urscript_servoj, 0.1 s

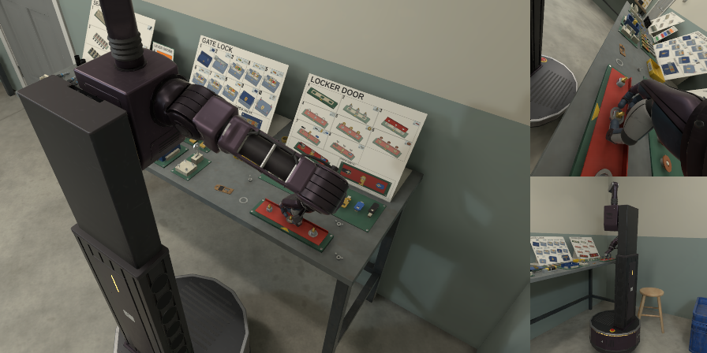R joints 19 76 -71 99 119 -28 -91, 284 -286 825, 0 0 -100, 26 97 0, 13, tips 14 21 91, 15 56 92, 5 37 57, -8 35 50, -18 34 46. Torso joints 780. Base. Camera -452 -721 1803, 59 43 -68, 59 -81 0
servoj([0.3362, 1.3266, -1.2394, 1.7356, 2.0780, -0.4862, -1.5924])
rq_move(214)
set_thumb([0.014, 0.021, 0.091])
set_index([0.015, 0.056, 0.092])
set_middle([0.005, 0.037, 0.057])
set_ring([-0.008, 0.035, 0.050])
set_little([-0.018, 0.034, 0.046])
set_torso([0.780])
set_base([0.000, 0.000, 0.0000])

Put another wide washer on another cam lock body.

servoj([0.3291, 1.3111, -1.2363, 1.7145, 2.0851, -0.4874, -1.6095])
rq_move(223)
set_thumb([0.014, 0.022, 0.090])
set_index([0.015, 0.052, 0.090])
set_little([-0.017, 0.034, 0.045])
set_base([0.000, 0.000, -0.0002])
